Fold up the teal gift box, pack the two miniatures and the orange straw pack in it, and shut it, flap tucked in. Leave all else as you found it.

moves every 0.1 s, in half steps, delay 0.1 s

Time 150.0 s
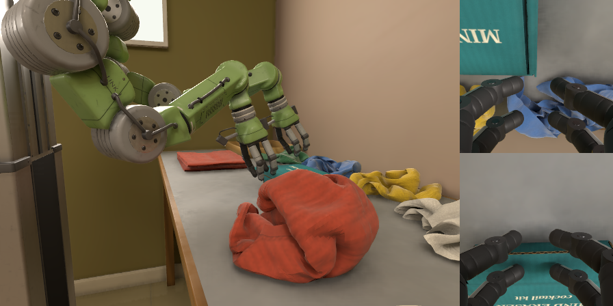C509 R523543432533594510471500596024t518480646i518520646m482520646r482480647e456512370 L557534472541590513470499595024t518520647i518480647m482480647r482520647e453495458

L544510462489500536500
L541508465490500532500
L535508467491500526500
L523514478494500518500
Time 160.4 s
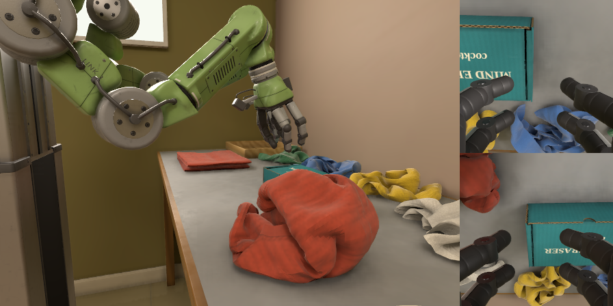C509 R532519407535593513466499594046t519468647i518531647m482531647r482469647e456506366 L534522466526596509467500594044t518530646i518470647m482470647r482530647e448488457

R496476464t500494500i500506500m500506500r500494500 L408468513504498489500t500504500i500496500m500496500r500504500e414524497
R497490484 L427476510503500495500t500506500i500494500m500494500r500506500
R499500496498500501500 L454486508503500497500
L481496503
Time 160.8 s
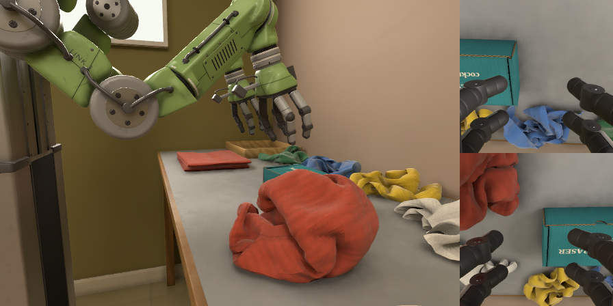C509 R532515401533594511466500594059t519462647i518537647m482537647r482463647e456502365 L516516469533594512467500594056t518536646i518465647m482465647r482535647e429492456

Lt500501500
R500500500 Lm500499500
L497498500
hold
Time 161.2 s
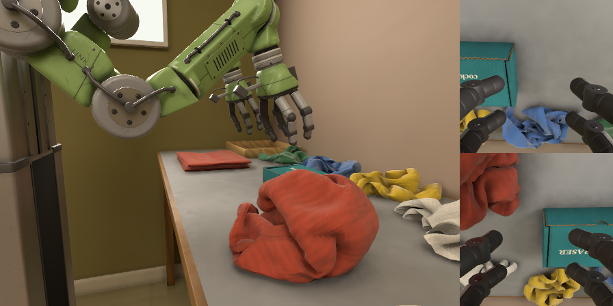C509 R532516401532594511466500594059t519462647i518537647m482537647r482462647e456502365 L516516469532594512467499594059t518538646i518463647m482463647r482537647e427492456

hold
hold
hold
hold
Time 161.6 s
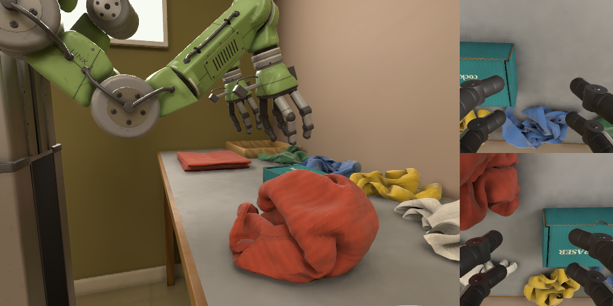C509 R532515401532594511466500594059t519462647i518537647m482538647r482462647e456502365 L515515469532594512466499594059t518538646i518463647m482462647r482537647e427492456

L499500498
hold
hold
hold
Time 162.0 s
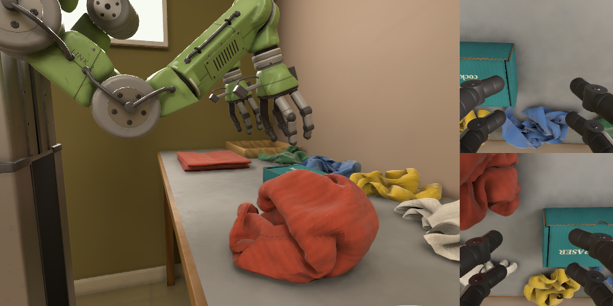C509 R532516401532594511466500594059t519462647i518537647m482538647r482462647e456502365 L516516469532594512466499594059t518538646i518463647m482462647r482537647e427492456

hold
hold
hold
hold
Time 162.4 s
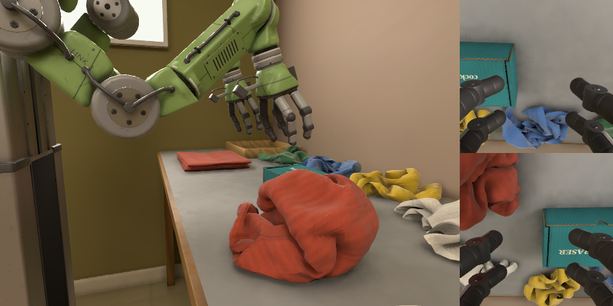C509 R532516401532594511466500594059t519462647i518537647m482538647r482462647e456502365 L515516469532594512466499594059t518538646i518463647m482462647r482537647e427492456

done
